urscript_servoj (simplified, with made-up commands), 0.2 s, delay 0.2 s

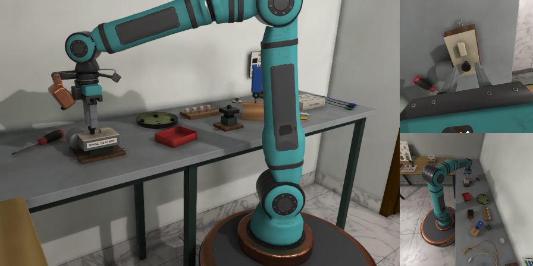R joints -56 2 106 0 72 -34, 397 502 113, 0 0 -100, -100 0 0, 38. Camera -589 780 435, 77 -54 -34, -56 -83 2
servoj([-0.9799, 0.0357, 1.8516, 0.0032, 1.2540, -0.5927])
rq_move(166)

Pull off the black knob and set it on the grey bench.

servoj([-0.9819, 0.0417, 1.8801, -0.0044, 1.2156, -0.5884])
